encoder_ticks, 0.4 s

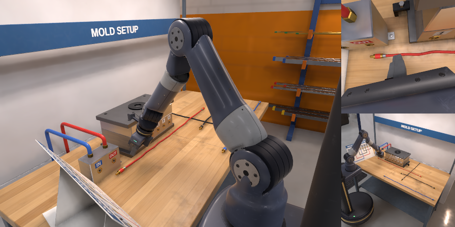R joints 19 46 93 38 21 -62, 575 -124 64, 45 8 -89, 17 -99 0, 0. Torso joints 588. Base. Camera 1 497 588, 48 -78 -39, -86 -52 -3
2263,2571,3109,2484,2285,1337,0,588,0,0,2048

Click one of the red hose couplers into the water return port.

2258,2614,3073,2491,2277,1335,0,588,0,0,2048
